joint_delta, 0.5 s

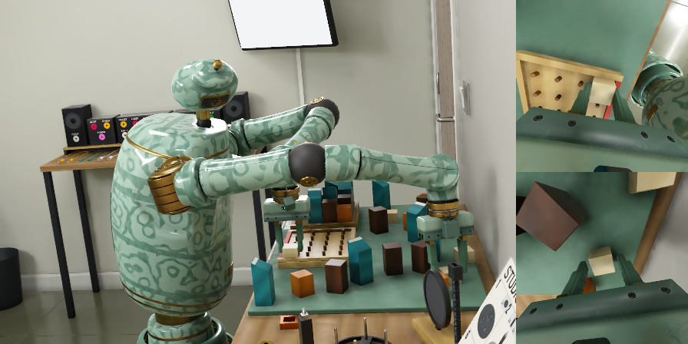R joints 118 9 -134 40 -82 89 -111, 707 -217 42, 4 -11 -99, 96 29 0, 54. L joints 120 -4 -100 111 126 -89 49, 340 -80 58, 0 -1 -100, -100 -1 0, 37. Torso joints 187. Base. Camera 608 -1713 638, -19 95 -23, 98 17 -10

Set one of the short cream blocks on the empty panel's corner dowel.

R499499500495500502495500 L489497489499483506501463 B500500500
